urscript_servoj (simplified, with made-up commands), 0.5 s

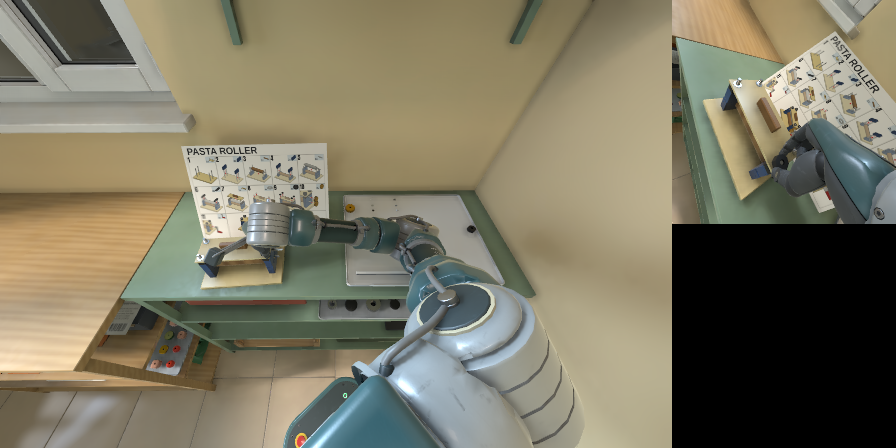R joints 38 41 -46 127 26 -96 56, 484 -108 122, 0 -2 -100, 100 -2 0, 8, tips 16 31 124, 16 63 125, 7 45 62, -10 43 56, -22 42 51. Torso joints 722. Base. Head -39 50. Camera 113 -52 619, 50 -40 -77, -63 -78 0
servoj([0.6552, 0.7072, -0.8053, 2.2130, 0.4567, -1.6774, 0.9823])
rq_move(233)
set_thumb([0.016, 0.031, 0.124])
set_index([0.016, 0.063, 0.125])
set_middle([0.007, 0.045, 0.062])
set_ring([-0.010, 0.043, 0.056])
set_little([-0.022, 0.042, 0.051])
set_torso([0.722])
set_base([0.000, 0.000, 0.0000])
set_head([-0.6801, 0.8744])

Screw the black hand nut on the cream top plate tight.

servoj([0.6587, 0.7065, -0.8044, 2.2127, 0.4603, -1.6793, 0.9783])
rq_move(218)
set_thumb([0.016, 0.026, 0.124])
set_index([0.016, 0.069, 0.125])
set_middle([0.007, 0.045, 0.063])
set_little([-0.021, 0.041, 0.051])
set_base([0.000, 0.000, 0.0003])
